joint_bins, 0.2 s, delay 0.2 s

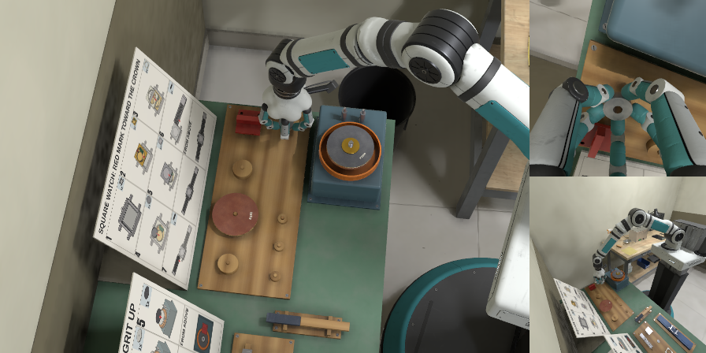R joints 13 61 79 0 40 -83, 664 -141 48, 0 0 -100, 34 94 0, 27, tips 0 -21 146, 20 -7 146, 12 18 147, -13 18 147, -21 -7 147. Torso joints 830. Base. Camera 349 761 1778, 16 -40 -90, -94 -35 -1

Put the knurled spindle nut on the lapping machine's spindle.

128 111 145 128 127 102 20 128 128 128 128 128 128 128 128 128 128 128 128 128 128 128 128 128 128 128
